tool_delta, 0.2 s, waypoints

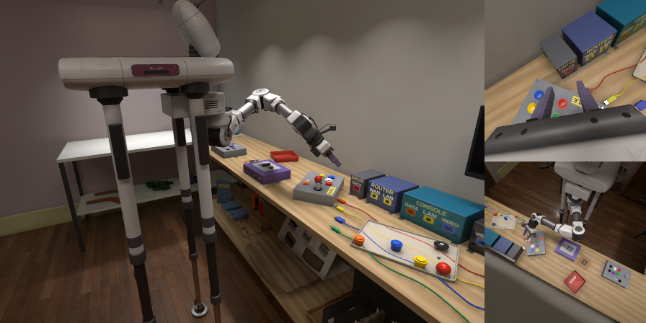R 385 361 1083, 68 73 5, 7 1 -100, 44. Base. Camera 525, -1 31 95, 100 3 0

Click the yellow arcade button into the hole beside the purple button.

R510557509493500507500 B500500500
